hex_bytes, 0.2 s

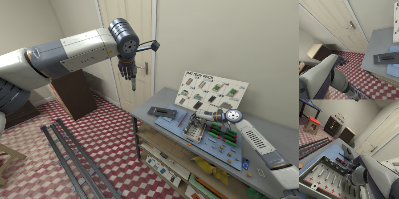R 288 510 448, -29 93 22, -74 -36 56, 0, tips 15 41 124, 23 54 125, 6 53 125, -10 43 56, -22 42 51. L -83 218 446, 0 100 0, 23 0 -97, 96, tips 15 12 123, 21 -106 124, 4 -106 125, -13 -107 122, -28 -104 102. Base. Camera 559, 0 58 81, 100 0 0

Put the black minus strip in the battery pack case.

7FF7FE8067F77FA7EFFEF800800800800800800800800800800800800800800800800800800800800800000800800800800800800800800800800800800800800800800800800
